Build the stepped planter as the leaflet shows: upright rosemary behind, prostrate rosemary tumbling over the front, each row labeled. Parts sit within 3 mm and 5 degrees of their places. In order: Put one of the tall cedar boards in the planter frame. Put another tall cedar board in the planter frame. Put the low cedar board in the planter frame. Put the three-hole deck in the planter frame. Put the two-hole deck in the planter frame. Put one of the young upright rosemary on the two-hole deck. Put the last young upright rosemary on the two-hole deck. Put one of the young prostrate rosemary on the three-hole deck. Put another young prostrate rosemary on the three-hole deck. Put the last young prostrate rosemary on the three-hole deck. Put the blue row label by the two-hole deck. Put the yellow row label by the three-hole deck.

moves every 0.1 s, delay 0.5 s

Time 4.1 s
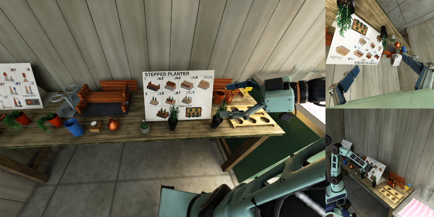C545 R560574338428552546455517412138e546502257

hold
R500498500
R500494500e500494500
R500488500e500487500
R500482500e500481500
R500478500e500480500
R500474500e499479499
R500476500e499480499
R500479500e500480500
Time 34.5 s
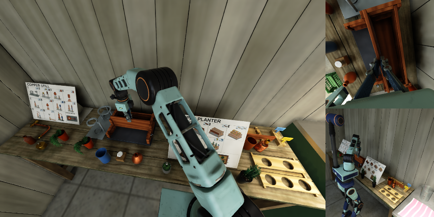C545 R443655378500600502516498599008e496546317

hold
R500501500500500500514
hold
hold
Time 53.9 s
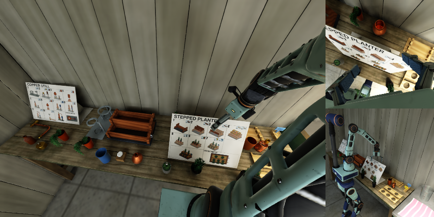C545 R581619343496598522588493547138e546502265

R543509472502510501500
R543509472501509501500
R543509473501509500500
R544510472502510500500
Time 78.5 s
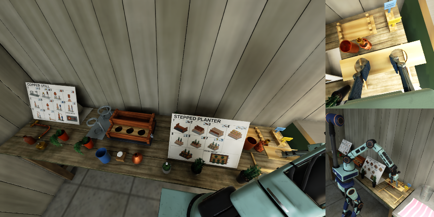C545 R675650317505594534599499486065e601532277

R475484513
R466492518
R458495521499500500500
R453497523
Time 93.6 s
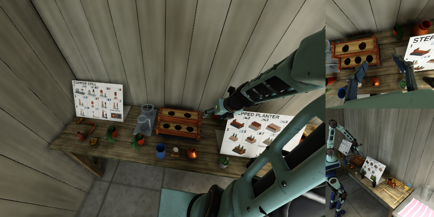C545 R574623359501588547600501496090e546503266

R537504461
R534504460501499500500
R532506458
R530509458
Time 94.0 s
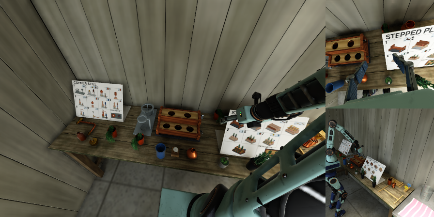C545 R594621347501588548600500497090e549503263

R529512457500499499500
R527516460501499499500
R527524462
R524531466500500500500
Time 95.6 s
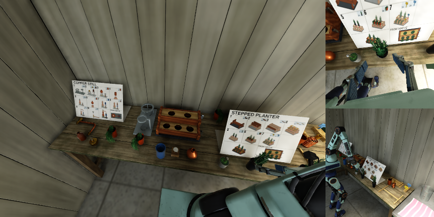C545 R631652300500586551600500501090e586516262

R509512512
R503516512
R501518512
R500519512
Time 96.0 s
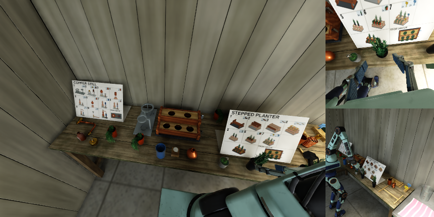C545 R631652300500586551600500501090e587516262

R500520512
R500519512
R500517510
R500513508
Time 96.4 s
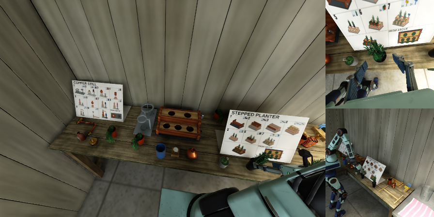C545 R634658305499586552600500501090e592520264

R500509505
R500505504
R500502502
hold
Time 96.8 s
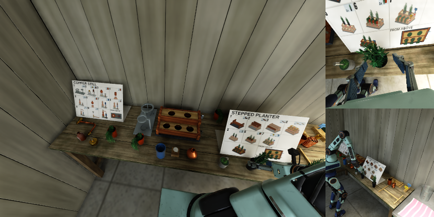C545 R634667310499586552600500501090e598526266

hold
R500500499500500500460
R500500499500500500460
R500500500500500500460
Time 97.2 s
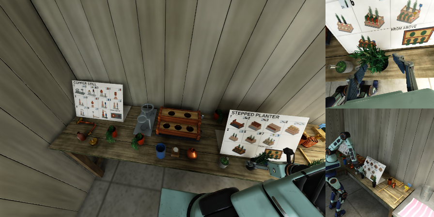C545 R634670313500586552600500501090e601529267

R500500500500500500460
R500500500500500500460
R500500500500500500460
R500500500500500500490
R500500500500500500490
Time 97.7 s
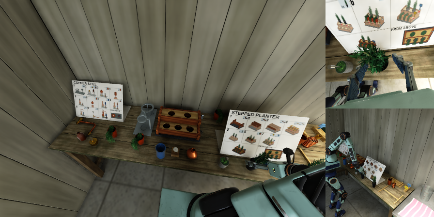C545 R634670312500586552600500501076e601529267

R500500500500500500490
hold
hold
hold
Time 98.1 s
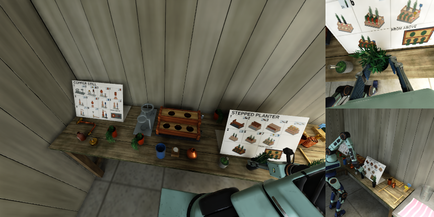C545 R634670313500586552600500501054e601529267

hold
hold
hold
R500500501
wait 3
R500489500
R500475500
R500461500
R499452501
R498448504
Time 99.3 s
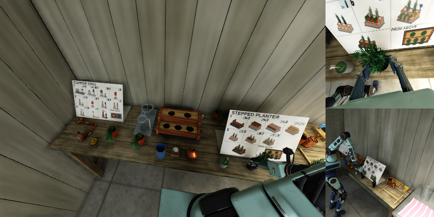C545 R634670313500586552600500501054e601529268

R496448508499501500500
R493451512
R491452516500501500500
R488455521
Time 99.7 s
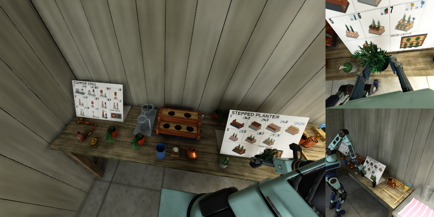C545 R634658313500586552600499501054e594523267

R486457526500502501500
R483462530500502501500
R481465533501502500500
R479470536501503500500
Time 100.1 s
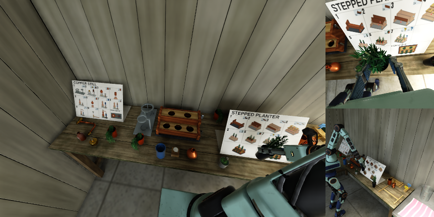C545 R632635317501586551600499499054e576511266

R478472539500503500500
R476476540500503500500
R475479541501503500500
R471483541501503500500
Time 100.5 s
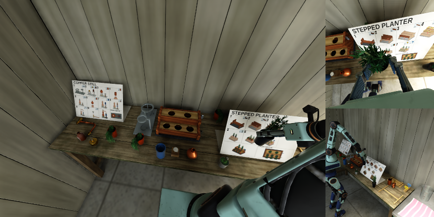C545 R625617329502586551600500497054e560505264

R468486540501503500500
R465490537501503500500
R463494535501503500500
R461500533500503500500
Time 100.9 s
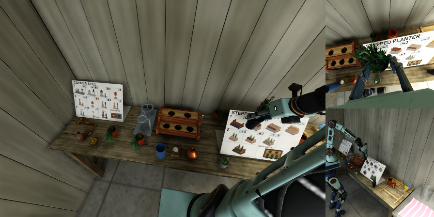C545 R614606346504586551600500492054e551503262

R458504531500504500500
R456509528501504500500
R455513524501503500500
R455517521501503500500
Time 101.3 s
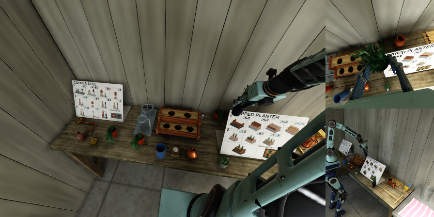C545 R600600362507586551599500488054e548502263

R454520518500503501500
R454521516500503501500
R455522516500503500500
R456523516501503500500
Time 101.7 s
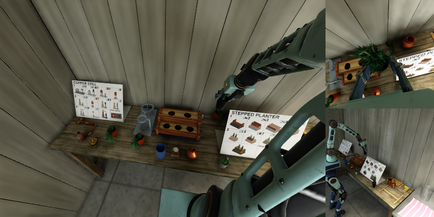C545 R581603375510586551598499482054e546503267

R456523515501503501500
R456523514500503501500
R456523515500503500500
R457523515500503500500
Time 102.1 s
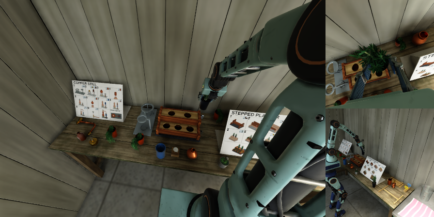C545 R561612383512586550597500478054e543504274

R457524515501503500500
R459525514501503500500
R461524513500503500500
R471519510
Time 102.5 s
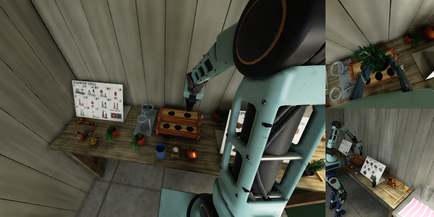C545 R541622390514586549596500473054e535508285

R481514506
R491510503501500501500
R496506501
R499503500
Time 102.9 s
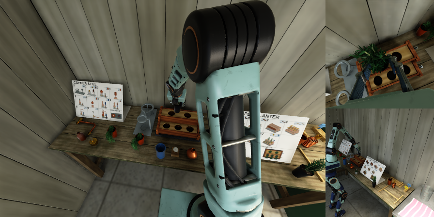C545 R523633396516586549595499469054e521514295

hold
hold
hold
hold
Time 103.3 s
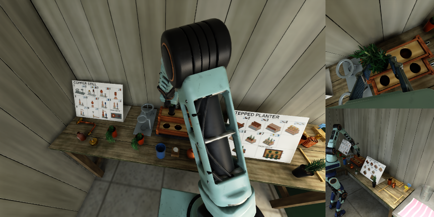C545 R515639399517586549595500468054e512520300

R501507501
R502515501
R502520501
R500521500
R500520499
R500517499
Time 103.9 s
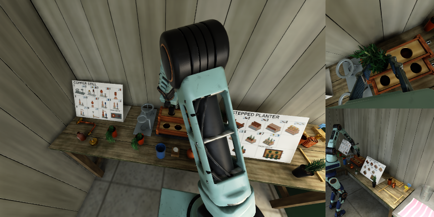C545 R515640399516586549595500468054e512521301

R500511500
R500507500
hold
hold
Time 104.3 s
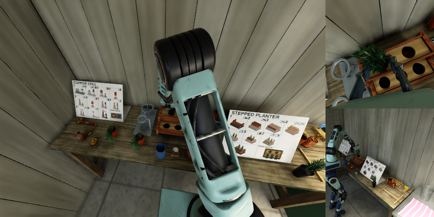C545 R516648399516586549595500468054e509524304

R500500500
hold
R500500500500500500500
hold
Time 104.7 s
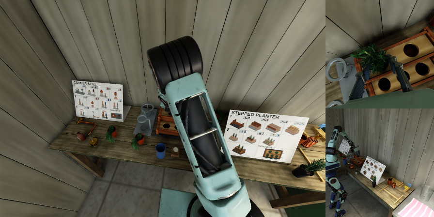C545 R516653400516585549595500468054e506527307

R500500500500500500520
hold
hold
hold
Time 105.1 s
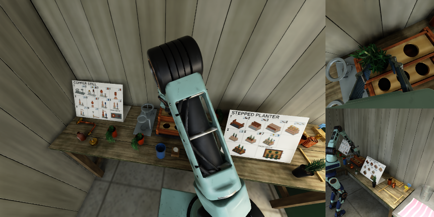C545 R516653400517585549595500468054e506527306

hold
hold
R499497498
R497488492
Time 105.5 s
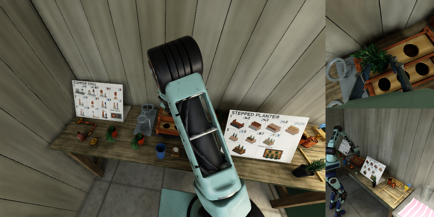C545 R516653400516585549595500468061e506527306

R495477485
R493465479
R493459478
R496461484
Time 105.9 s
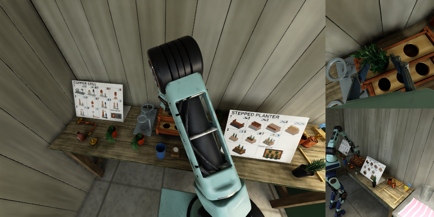C545 R516653399516585549595500468074e506527306

R502468491499501500500
R511476493
R523485490499502500500
R537493485500504500500
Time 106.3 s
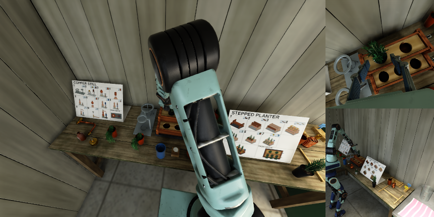C545 R514641392516585550595501468074e508520298

R546498482500504500516
R550500480500504500500
R550501479500504500500
R549502479499504500500
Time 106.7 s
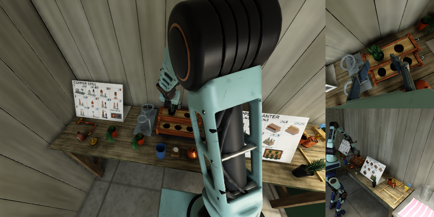C545 R518627387517586549594501466074e517511286

R551502479499505499500
R550501480500505499500
R549501480500505500500
R550502479499505500500
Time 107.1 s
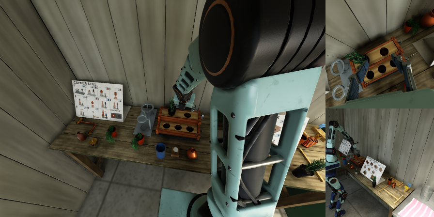C545 R536627379519586548592501461088e523508282

R550502478499504500500
R549503478500504499500
R549503477500505499500
R548504477500505500500
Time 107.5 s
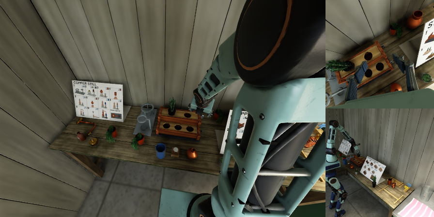C545 R559628370523586547590501455090e531505278

R548505475500504500500
R547505474500504500500
R545505474499504500500e522501495
R544506475499505500500e521502495
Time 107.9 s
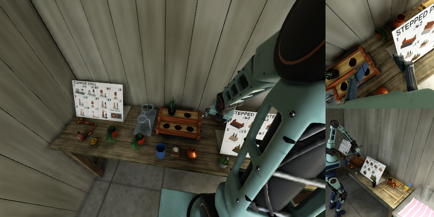C545 R580629361526586545587500450090e539504275

R543507474500504499500e524503493
R545508471500504499500e528504489
R545508470500504500500
R544509470500504500500
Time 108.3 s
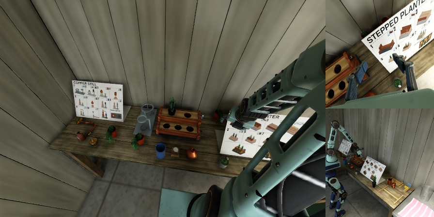C545 R600631350528586543583501445090e549504272

R545510468500505500500
R543510470500505499500
R544510469500505499500
R544509469500504500500
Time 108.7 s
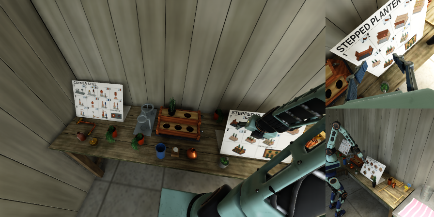C545 R619634339531586541580500440090e560506268

R544510469500504500500
R544510469500505499500
R543509470500505499500
R544509469499504500500
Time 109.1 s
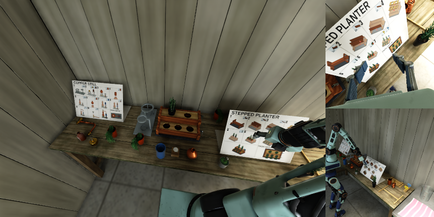C545 R639639326533586539576500435090e574509261

R544510469499504500500
R543511470500505499500
R541511473500505499500
R533512481
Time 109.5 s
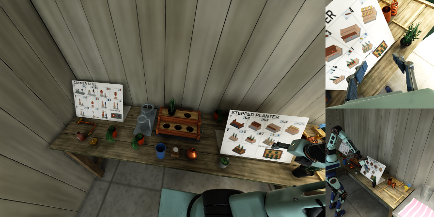C545 R658643312536586537571500430090e586515252

R522512490500502499500
R512509496
R506506500
hold
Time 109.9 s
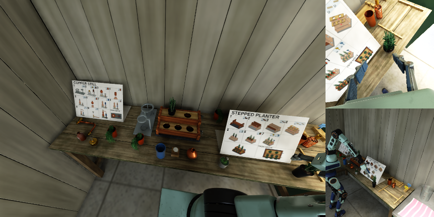C545 R677647299538586534567500425090e596523246

R500501501
hold
R500500500
R501501500
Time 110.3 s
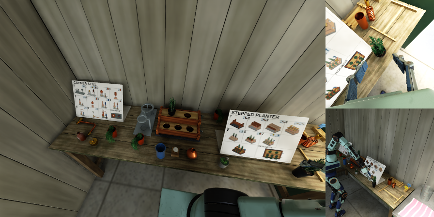C545 R686652295539586533565500424090e603529243

R506506504
R512512508
R514517510
R512520510
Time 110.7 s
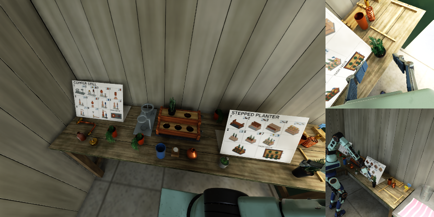C545 R686652295539586533565500424090e603530244

R511522509
R511522509
R509519508
R508517506
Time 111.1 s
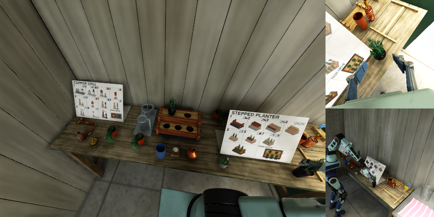C545 R690656297539586533565500424090e606532245

R506513505
R503508503
R501503501
hold
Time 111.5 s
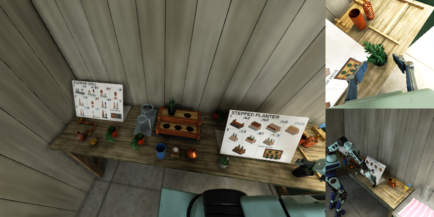C545 R694665301539586533565500424090e612541249

hold
R500500500500500500460
R500500500500500500460
R500500500500500500460
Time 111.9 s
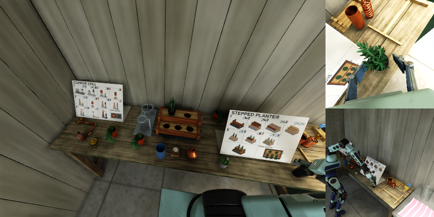C545 R696670303539586533565500424090e616546251

R500500500500500500460
R500500500500500500460
R500500500500500500460
R500500500500500500490
R500500500500500500490
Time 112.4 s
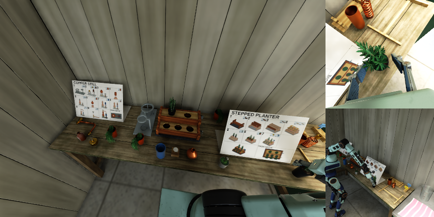C545 R697670303539586533565499424077e616546251

R500500500500500500490
hold
hold
hold
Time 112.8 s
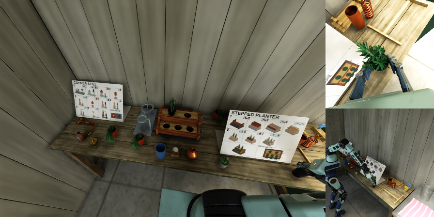C545 R697670303539586533565499424054e616546251

hold
R500488500
R500474501
R499460501
R498452501
R496447503
R493447505
R488451508500499500500
R483454512
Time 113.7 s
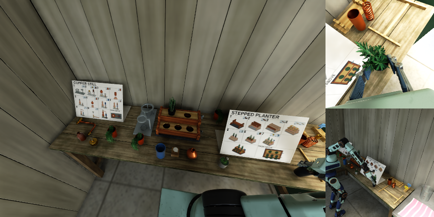C545 R696665303540586533565499424054e614542251

R476465516500498501500
R471476520500497501500
R466481524500497500500
R462480526500498500500
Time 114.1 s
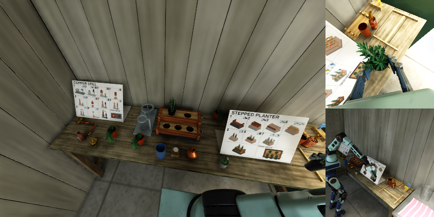C545 R695643304540586533565499424054e604529252

R459479527500498500500
R459480527500497501500
R460481527500497501500
R460481527500497501500
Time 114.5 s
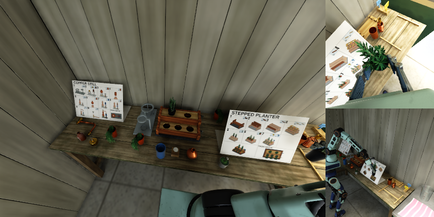C545 R684627311538586534567500426054e592519254

R460480527500497500500
R460479527500497500500
R460479527500497500500
R460480527500497501500
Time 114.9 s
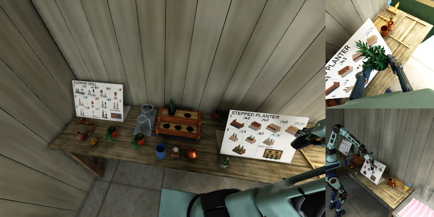C545 R667618323538585536570499428054e578511259

R461481527500497501500
R459482529500496500500
R458485528500496500500
R457488528500497500500
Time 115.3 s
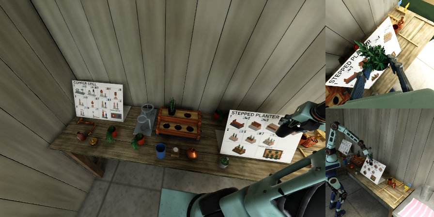C545 R649610335536585537572499431054e564506262

R457492528500497500500
R456496528500497500500
R454502528500497501500
R454507527501496501500
